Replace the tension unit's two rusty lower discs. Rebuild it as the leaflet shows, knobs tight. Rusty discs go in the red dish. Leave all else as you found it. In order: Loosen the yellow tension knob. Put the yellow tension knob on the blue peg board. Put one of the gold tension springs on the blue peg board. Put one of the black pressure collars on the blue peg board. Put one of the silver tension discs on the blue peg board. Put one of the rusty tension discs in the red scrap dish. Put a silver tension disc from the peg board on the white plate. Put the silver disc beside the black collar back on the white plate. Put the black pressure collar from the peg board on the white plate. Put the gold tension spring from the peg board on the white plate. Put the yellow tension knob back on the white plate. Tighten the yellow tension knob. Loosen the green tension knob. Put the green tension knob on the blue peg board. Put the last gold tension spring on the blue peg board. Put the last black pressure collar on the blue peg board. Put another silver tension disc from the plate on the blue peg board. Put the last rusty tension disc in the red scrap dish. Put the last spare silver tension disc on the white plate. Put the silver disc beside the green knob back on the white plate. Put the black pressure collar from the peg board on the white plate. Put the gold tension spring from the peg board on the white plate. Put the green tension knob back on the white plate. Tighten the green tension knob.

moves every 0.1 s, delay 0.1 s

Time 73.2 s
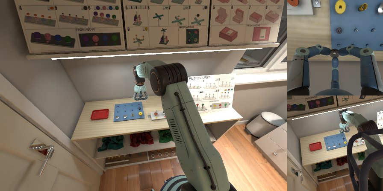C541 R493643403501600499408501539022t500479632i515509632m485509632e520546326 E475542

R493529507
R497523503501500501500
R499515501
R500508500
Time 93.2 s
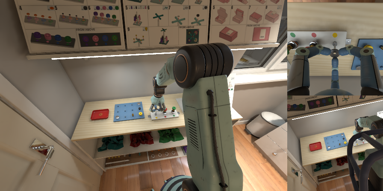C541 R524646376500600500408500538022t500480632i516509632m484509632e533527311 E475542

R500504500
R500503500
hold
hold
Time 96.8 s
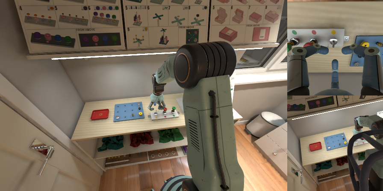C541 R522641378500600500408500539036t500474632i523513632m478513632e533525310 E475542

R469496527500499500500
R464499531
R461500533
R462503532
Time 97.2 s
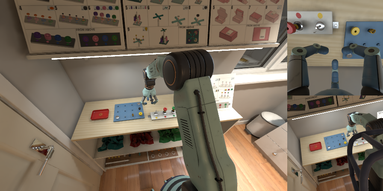C541 R506639392500600500408501538036t500474632i523513632m478513632e526534318 E475542

R463506532
R468513528
R475522521
R483528514
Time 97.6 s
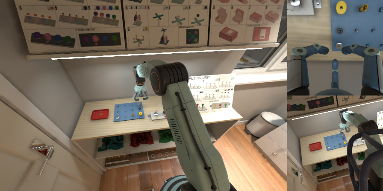C541 R493643403501600500408501538036t500474632i523513632m478513632e520545326 E475542

R491529508
R496523504
R499515501
R500508500
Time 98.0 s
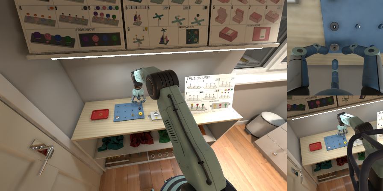C541 R490654406500600500408500538036t500474632i523513632m478513632e516555332 E475542

hold
hold
hold
R501503499
R501506499
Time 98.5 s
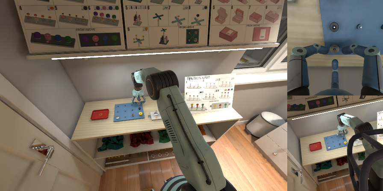C541 R490655406500600500408500538036t500474632i523513632m478513632e516556332 E475542

R500508500
R500510500
R500509500
R500505500
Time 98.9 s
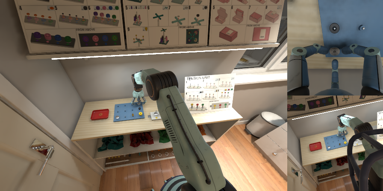C541 R490659406500600500408500538036t500474632i523513632m478513632e516557333 E475542

R500502500
hold
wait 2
Rt500506500i496498500m504498500
hold
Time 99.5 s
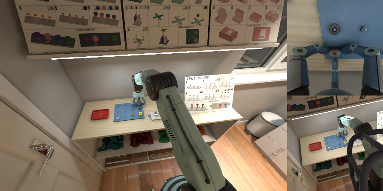C541 R490660406500600500408500538036t500474632i523513632m478513632e516558333 E475542

Rt500505500
Rt500503500i496498500m504498500
Rt500502500i496498500m504498500
Rt500503500i496498500
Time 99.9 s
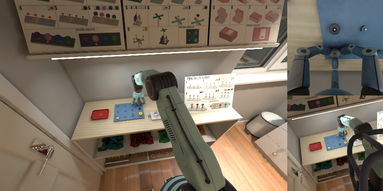C541 R490660406500600500408500538026t500480632i519511632m482510632e516558333 E475542

Rt500503500i496498500m504498500
Rt500499499i499499499m501499499
R500501500t500501498i496497497m504498497
Rt500502498m505497497
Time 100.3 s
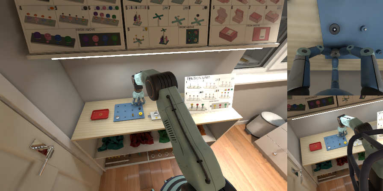C541 R490660406500600500408500538022t500481633i517510633m484509633e516557333 E475542

R500498500m504498498
R500492500
R500484500
R501477499
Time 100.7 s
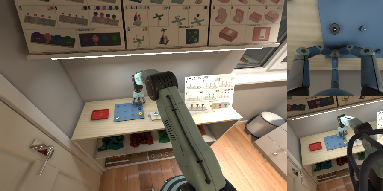C541 R490659406500600500408500538022t500480632i517509632m484509632e516557333 E475542

R503471497
R506470495
R513470489
R521475482499500500500
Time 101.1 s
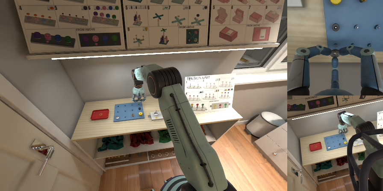C541 R491647405500600501408500538022t500480632i517509632m484509632e518550329 E475542

R529482476
R535491471
R539497467
R540499466
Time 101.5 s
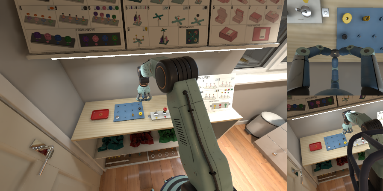C541 R503639395500600500408500538022t500480632i517509632m484509632e524537320 E475542

R537500468
R532500472
R525504478
R518510485
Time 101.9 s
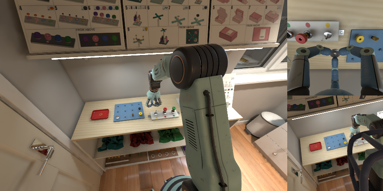C541 R518639381499600500408499538022t500480632i517509632m484509632e531526311 E475542

R512513491
R506511496
R501507499
R499504500
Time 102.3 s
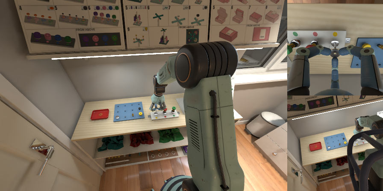C541 R524644376500600500408500538022t500480632i517509632m484509632e533525310 E475542

hold
R500500500
hold
hold
R500503500
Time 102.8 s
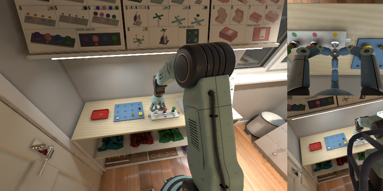C541 R524645376500600500408500538022t500480632i517509632m484509632e533526310 E475542

R500505500
R500506500
R500505500
R500505500
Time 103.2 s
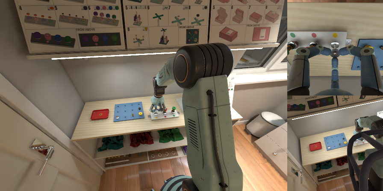C541 R524647376500600500408500538022t500480632i517509632m484509632e533526311 E475542

R500504500
Rm505498497
R500501500
hold
hold
